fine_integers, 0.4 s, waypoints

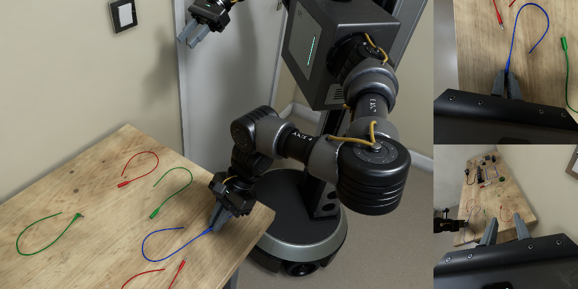R 496 68 305, 69 53 -50, 61 -79 0, 34. L 463 466 16, 42 24 -87, 49 -87 0, 8. Camera 531 904 698, -11 -72 -68, -99 13 2
49572,6757,30514,-23394,-7963,-13547,3434,46281,46640,1576,-28261,-7364,-7345,798

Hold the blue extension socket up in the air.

49578,6744,30509,-23386,-7948,-13552,3434,46347,46642,6397,-28257,-7342,-7364,0
